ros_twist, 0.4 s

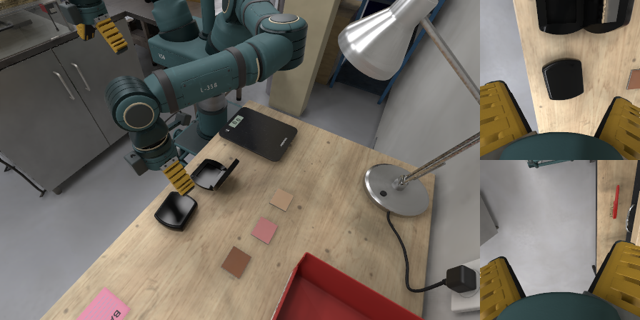R 465 6 254, 0 0 -100, 0 100 0, 87. L 630 340 123, -4 10 -99, 20 97 9, 87. Camera 810 615 560, -54 -30 -79, -52 85 3

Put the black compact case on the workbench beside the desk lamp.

right_twist: {linear: {x: 0.000, y: 0.000, z: 0.000}, angular: {x: 0.00, y: 0.00, z: 0.00}}
right_gripper: {position: 0.087}
left_twist: {linear: {x: 0.037, y: 0.015, z: -0.049}, angular: {x: -0.15, y: -0.10, z: 0.44}}
left_gripper: {position: 0.087}
